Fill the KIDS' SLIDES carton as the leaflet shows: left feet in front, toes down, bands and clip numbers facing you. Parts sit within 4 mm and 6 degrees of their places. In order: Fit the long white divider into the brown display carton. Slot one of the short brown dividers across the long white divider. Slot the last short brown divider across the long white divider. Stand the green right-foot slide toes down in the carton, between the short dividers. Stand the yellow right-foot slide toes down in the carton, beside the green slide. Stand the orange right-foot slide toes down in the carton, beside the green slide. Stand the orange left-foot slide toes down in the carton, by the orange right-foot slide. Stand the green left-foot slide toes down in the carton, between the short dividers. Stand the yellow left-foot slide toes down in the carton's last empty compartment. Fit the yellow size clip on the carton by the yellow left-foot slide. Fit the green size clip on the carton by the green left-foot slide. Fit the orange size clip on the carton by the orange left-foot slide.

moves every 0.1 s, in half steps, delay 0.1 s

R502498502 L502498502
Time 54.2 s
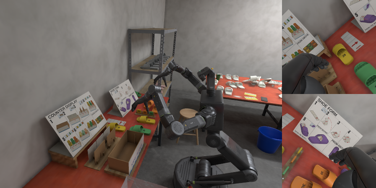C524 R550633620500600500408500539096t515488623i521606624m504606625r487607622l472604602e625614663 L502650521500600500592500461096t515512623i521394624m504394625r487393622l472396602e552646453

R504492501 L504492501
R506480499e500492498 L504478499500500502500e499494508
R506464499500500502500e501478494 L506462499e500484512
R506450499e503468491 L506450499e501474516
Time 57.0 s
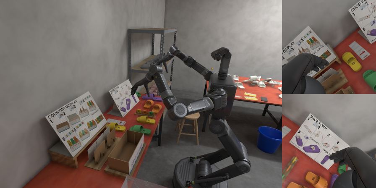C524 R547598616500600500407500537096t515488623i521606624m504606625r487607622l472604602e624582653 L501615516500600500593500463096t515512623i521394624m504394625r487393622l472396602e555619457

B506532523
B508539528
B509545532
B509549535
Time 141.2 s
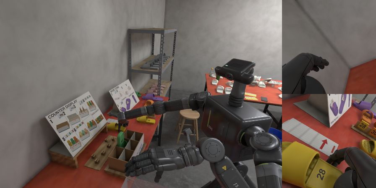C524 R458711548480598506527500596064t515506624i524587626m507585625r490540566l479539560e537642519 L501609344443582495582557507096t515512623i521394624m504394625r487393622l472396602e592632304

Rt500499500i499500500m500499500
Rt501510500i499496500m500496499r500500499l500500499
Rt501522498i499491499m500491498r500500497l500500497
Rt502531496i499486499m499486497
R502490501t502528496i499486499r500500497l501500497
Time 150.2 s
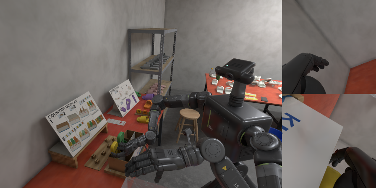C524 R465677446408521532468503405076t515501624i523592625m506593625r490540566l478540559e536634523 L501609344443582495582557507096t515512623i521394624m504394625r487393622l472396602e592632304

R550472506506516501500
R544468524511526496500e491490490
R537468545517538492500e487486485
R533466565523548488500e485482480
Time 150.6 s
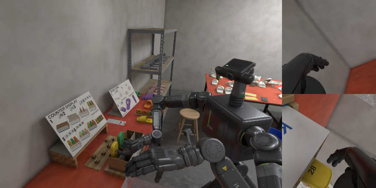C524 R474671449413520546455509411076t515501624i523592625m506593625r490540566l478540559e535632522 L501609344443582495582557507096t515512623i521394624m504394625r487393622l472396602e592632304

R532468577527552479500
R531466584530550472500
R530470585528544462500
R528472586527540453500
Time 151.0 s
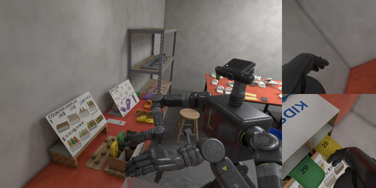C524 R482665466437520575432533434076t515501624i523592625m506593625r490540566l478540559e533628521 L501609344443582495582557507096t515512623i521394624m504394625r487393622l472396602e592632304

R525476587522534444500
R523480587516526439500
R521486586509520439500
R520492579505516443500
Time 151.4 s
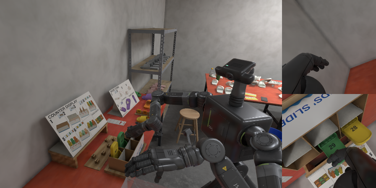C524 R488661484465528589441567456076t515501624i523592625m506593625r490540566l478540559e535622527 L501609344443582495582557507096t515512623i521394624m504394625r487393622l472396602e592632304

R518496564502512451500
R513498549500506461500e512482523
R508498532498504475500
hold
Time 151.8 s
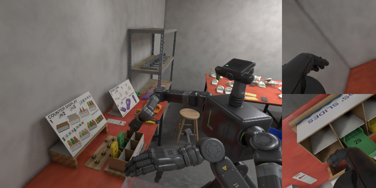C524 R491661496481535592463584460076t515501624i523592625m506593625r490540566l478540559e538619532 L501609344443582495582557507096t515512623i521394624m504394625r487393622l472396602e592632304

hold
R503498499500500500500
hold
R502498501
B497497502
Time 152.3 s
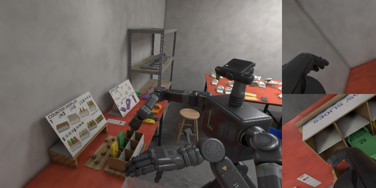C524 R491661497483536592465585460076t515501624i523592625m506593625r490540566l478540559e538619532 L501609344443582495582557507096t515512623i521394624m504394625r487393622l472396602e592632304

B492492506
B487487510
B482481514
B476475519
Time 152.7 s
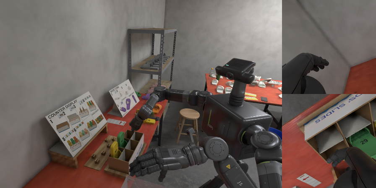C524 R494661499480536591466585459076t515501624i523592625m506593625r490540566l478540559e540619536 L507609346443582494582557509096t515512623i521394624m504394625r487393622l472396602e600632309

B471471523
B468467525
B464462528
B461458531
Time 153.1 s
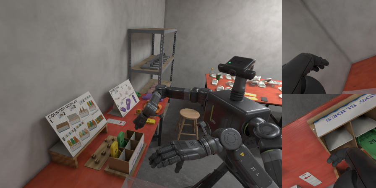C524 R500661506473536589469585456076t515501624i523592625m506593625r490540566l478540559e542619546 L525609355444582489581557515096t515512623i521394624m504394625r487393622l472396602e620632325

B457455534
B456453536
B454451537
B452449538
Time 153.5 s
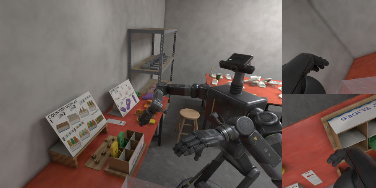C524 R507661517464536586474585453076t515501624i523592625m506593625r490540566l478540559e545619561 L548609369445582483578557524096t515512623i521394624m504394625r487393622l472396602e646632349

B451448539
B451447540
B453449538
B452449538
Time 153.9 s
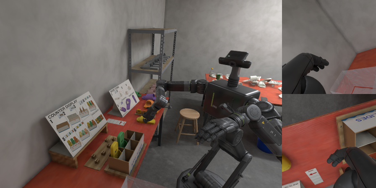C524 R514661530454536581480584451076t515501624i523592625m506593625r490540566l478540559e546619578 L572609388447582477575557533096t515512623i521394624m504394625r487393622l472396602e672632380

B454451536
B456453535
B460457532
B461460531
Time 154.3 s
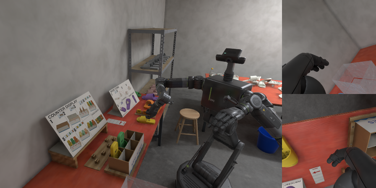C524 R518661543445536575485584449076t515501624i523592625m506593625r490540566l478540559e546619593 L592608408450582471571557540096t515512623i521394624m504394625r487393622l472396602e691632410

B465464528
B470469524
B475474520
B479478516
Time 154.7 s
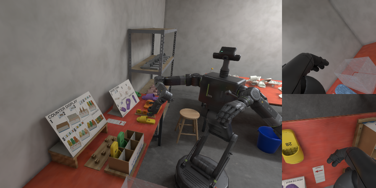C524 R521661551440537571489584447076t515501624i523592625m506593625r490540566l478540559e544619604 L604608423453582468568557546096t515512623i521394624m504394625r487393622l472396602e703632432

B484483513
B489489509
B494494504
hold
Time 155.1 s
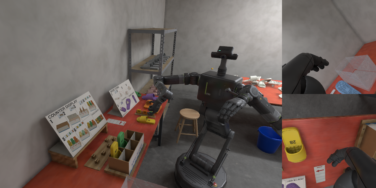C524 R521661555438537569491584447076t515501624i523592625m506593625r490540566l478540559e543619608 L608608428454582466567557548096t515512623i521394624m504394625r487393622l472396602e707632441

hold
hold
hold
hold
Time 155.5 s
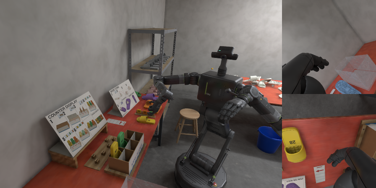C524 R521661554438536570491585447076t515501624i523592625m506593625r490540566l478540559e543619608 L608609427454582467567557548096t515512623i521394624m504394625r487393622l472396602e707632440

R502498506499500498500
R501502509500504490500t500499500i501501500m500501500e500490503
R500508517502508479500e499482508
R498514528502512462500e500486517
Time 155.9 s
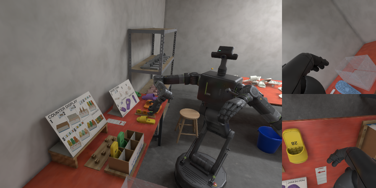C524 R521662556442540571495585448077t515500624i524593626m506593625r490540566l478540559e543617609 L608609428454582467567557548096t515512623i521394624m504394625r487393622l472396602e707632440

R497520541501512450500
R495522552497510441500
R495528562494506436500
R494532571489496436500
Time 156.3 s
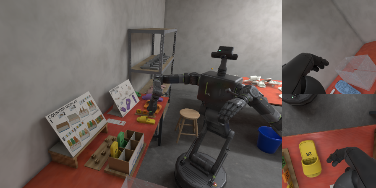C524 R521668566467559574525581447078t515500624i524593626m506593625r490540566l478540559e544618616 L608609428454582467567557548096t515512623i521394624m504394625r487393622l472396602e707632440

R490534576484488440500
R487536585482482444500
R484538592481478449500
R485542599482476457500
